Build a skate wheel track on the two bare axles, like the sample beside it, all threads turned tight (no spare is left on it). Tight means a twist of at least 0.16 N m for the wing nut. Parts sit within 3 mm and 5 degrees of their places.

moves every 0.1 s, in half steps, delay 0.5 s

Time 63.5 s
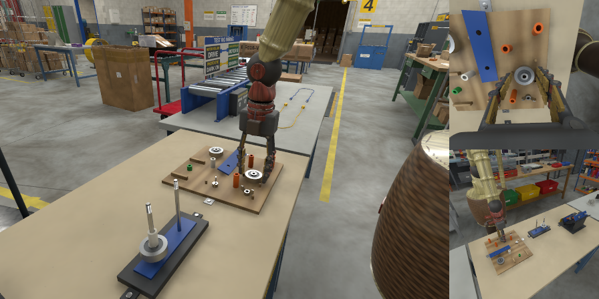C526 R525587398500600500590500457060e566424374

R502488501500500500492
R502476499
R502454499
R503436497
R500414494
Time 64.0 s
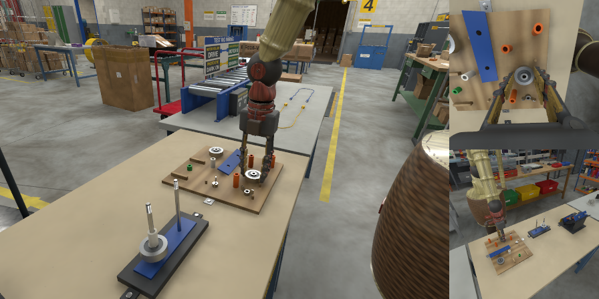C526 R525587398500600500590500457047e566424374

R492404485
R475410464
R456426442
R446442426
R441448421
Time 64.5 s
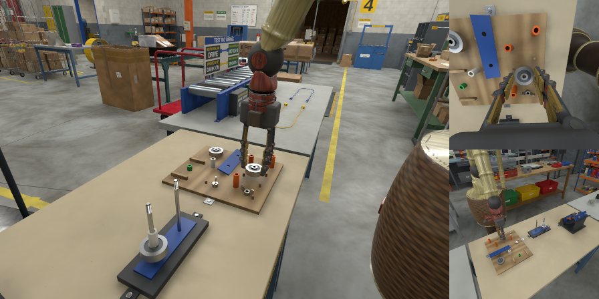C526 R525580398500600500590500457047e570418372

R442450419
R442450419
R441452421
R442454419
R440458418
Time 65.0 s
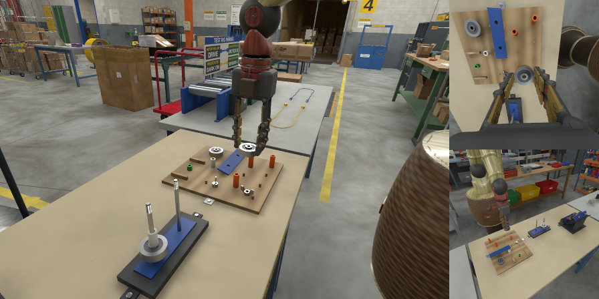C526 R517560387500600501590500456047e577408361

R439464416
R437472413
R435480413
R437488413
R437494413497500503500
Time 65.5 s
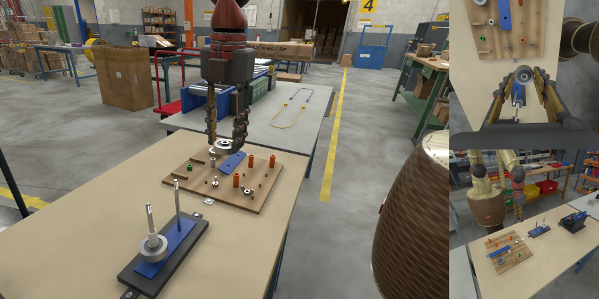C526 R502548367501600501590500456047e575405350

R442498419
R448504427
R461518447
R476532466
R492534485
